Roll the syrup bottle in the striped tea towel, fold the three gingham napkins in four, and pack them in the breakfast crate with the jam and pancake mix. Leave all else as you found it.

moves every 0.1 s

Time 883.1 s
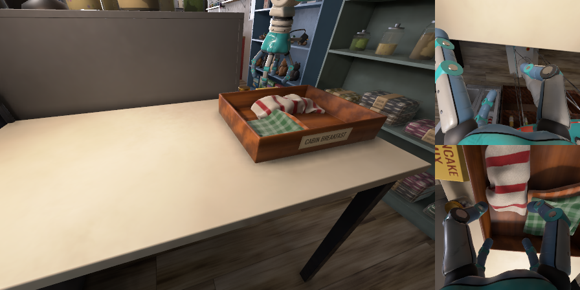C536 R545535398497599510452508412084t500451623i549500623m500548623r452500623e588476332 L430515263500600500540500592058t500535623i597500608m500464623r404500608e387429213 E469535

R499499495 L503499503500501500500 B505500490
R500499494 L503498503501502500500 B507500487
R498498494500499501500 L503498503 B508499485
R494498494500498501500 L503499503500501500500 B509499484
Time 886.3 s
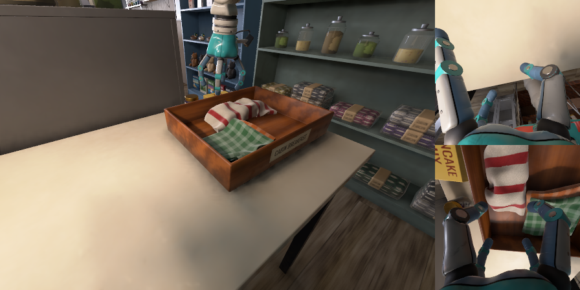C536 R505535377494599509485507401084t500451623i549500623m500548623r452500623e571478334 L433515265500600500540500592058t500535623i597500608m500464623r404500608e389429216 E469535

R503498499 L499499496501499500500 B501483506
R505497497501501500500 L500498495 B501483506
R508499499500501500500 L500498497 B502483508
R508500500500501500500 L499499498 B502483510
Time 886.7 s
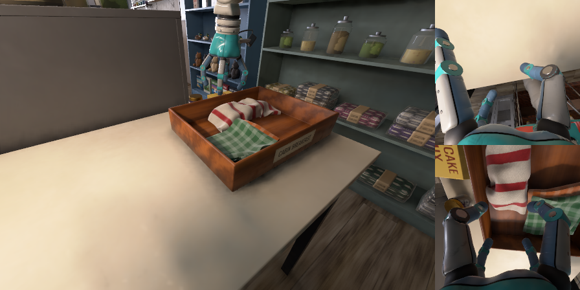C536 R507535377494599509484508402084t500451623i549500623m500548623r452500623e573478335 L433515264500600500539499592058t500535623i597500608m500464623r404500608e388429215 E469535

R508499501500502500500 L498499498499499500500 B501484513
R508498499 L498499495 B501484513
R512498498500502500500 L499498496 B501485511
R515499499500503500500 L499499498 B501485514
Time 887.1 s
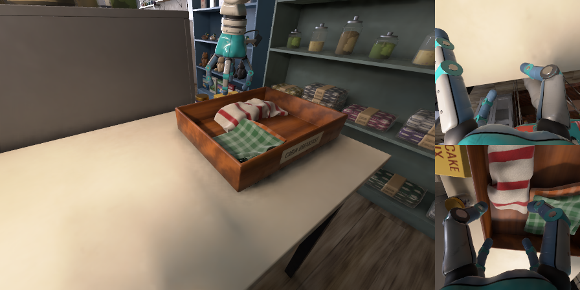C536 R511535377494599509481508402084t500451623i549500623m500548623r452500623e576478334 L432515263500600500538500593058t500535623i597500608m500464623r404500608e388429214 E469535

R514498499500503500500 L499499498500499500500 B501486516
R514498498500502500500 L498499496 B501486517
R516498498500503500500 L498498496 B501487518
R517499498500503500500 L499498497 B500488518
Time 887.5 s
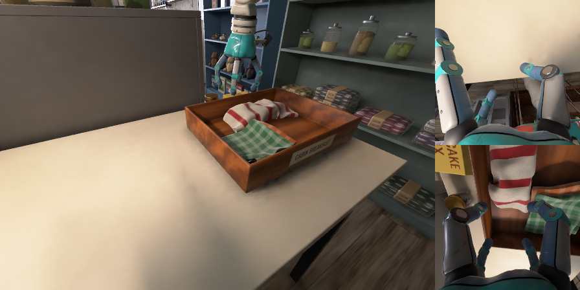C536 R517535377495599509477508403084t500451623i549500623m500548623r452500623e582477333 L431515262500600500537500593058t500535623i596500608m500464623r404500608e387429213 E469535

R518499498500503500500 L499499498 B500489519
R520498497500504500500 L498499497 B500490519
R522498497500504500500 B500490521
R520498497500504500500 L498498497501499501500 B500491521
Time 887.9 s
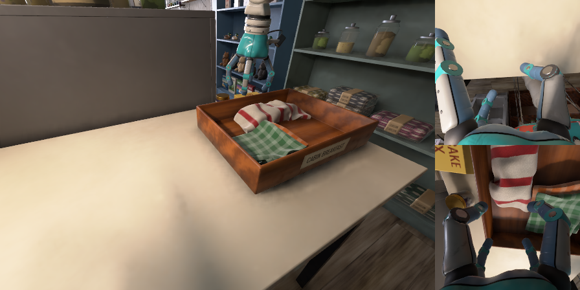C536 R526535376495599510472508404084t500451623i549500623m500548623r452500623e589476332 L430515261500600500537500593058t500535623i596500608m500464623r404500608e386430212 E469535

R522499496500504500500 L498499497 B500492522
R522499496500504500500 L498499497500499500500 B500493523
R523499495500504500500 L499499496 B500494523
R523498495500504500500 L499498497 B500495524
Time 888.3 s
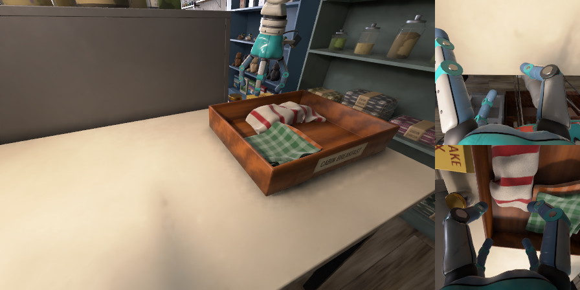C536 R535535375496599510466508406084t500451623i549500623m500548623r452500623e597475329 L429515260500600500536500593058t500535623i597500608m500464623r404500608e386430211 E469535

R524498495500505500500 L499498497 B500496525
R524498494500505500500 L498499497 B500497525
R525499493500505500500 L498499497 B500498525
R525499492500505500500 L498499498 B500499525
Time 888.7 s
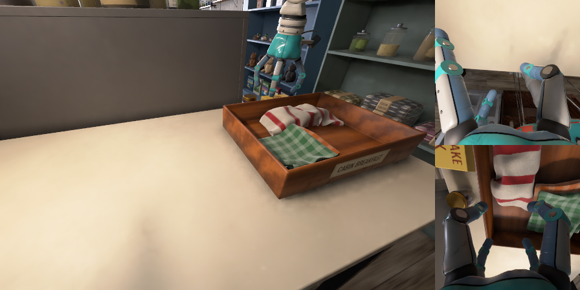C536 R545535373496599510459508409084t500451623i549500623m500548623r452500623e606472325 L428515259500600500536500593058t500535623i597500608m500464623r404500608e385430209 E469535

R526499492500505500500 L499498498 B500500526
R526498492500505500500 L499498497 B500500526
R526498491500505500500 L498499497 B500501526
R526498490500505500500 L498499498 B500502525
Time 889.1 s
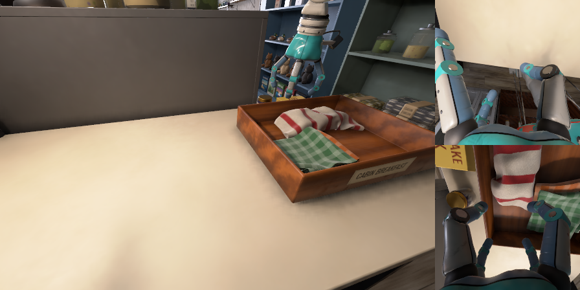C536 R556535370497599511452508412084t500451623i549500623m500548623r452500623e614468320 L428515259500600500536500593058t500535623i597500608m500464623r404500608e385430208 E469535

R526499490500505500500 L499499499 B500503526
R526499490500505500500 L499498498 B501504526
R525498489500504500500 L498499498 B501505526
R525498489500504500500 L498499498 B500506526
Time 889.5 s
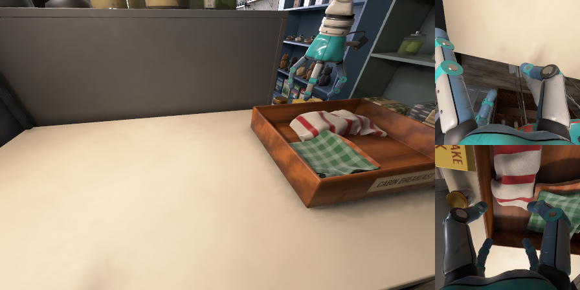C536 R567535366498599511446508416084t500451623i549500623m500548623r452500623e621463314 L427515258500600500536500593058t500535623i597500608m500464623r404500608e384430207 E469535

R525499488500505500500 L499499499 B500507525
R525499487500505500500 L499498498 B500508525
R524499488499505500500 B500509524
R524499487499505500500 L499499499 B500509525
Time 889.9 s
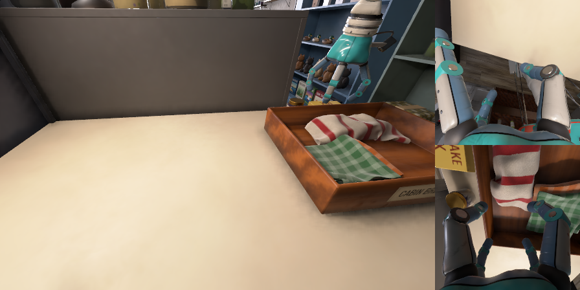C536 R578535361499599511440508420084t500451623i549500623m500548623r452500623e627457307 L426515258500600500536500593058t500535623i597500608m500464623r404500608e384430207 E469535

R522498487500505500500 L499499498e501497499 B501510525
R521498487500505500500 B501511525
R520498488500504500500 L499498498 B502512524
R521499488500504500500 L499499499 B503513524
